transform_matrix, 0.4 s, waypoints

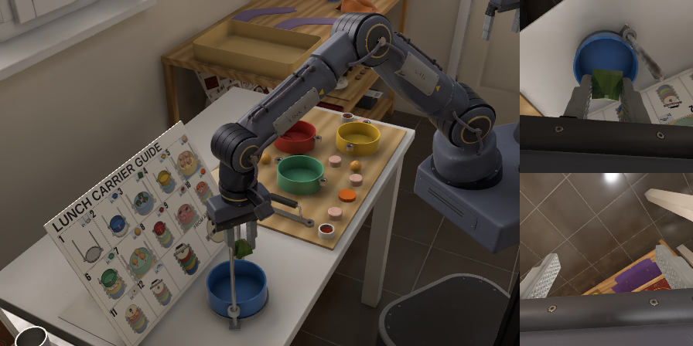R 402 -305 279, 0 0 -100, 0 100 0, 110. L 51 747 176, 0 -1 -100, 3 100 -1, 32. Base. Camera -680 1099 918, 72 -39 -58, -48 -88 -1
right matrix: -1.000 0.000 -0.002 0.402 0.000 1.000 0.000 -0.305 0.002 0.000 -1.000 0.279; gripper: 0.110
left matrix: -1.000 0.029 -0.001 0.051 0.029 1.000 -0.005 0.747 0.001 -0.005 -1.000 0.176; gripper: 0.032
base: 0.000 0.000 0.000

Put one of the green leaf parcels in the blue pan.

left matrix: -1.000 0.028 -0.001 0.050 0.028 1.000 -0.002 0.747 0.001 -0.002 -1.000 0.091; gripper: 0.026
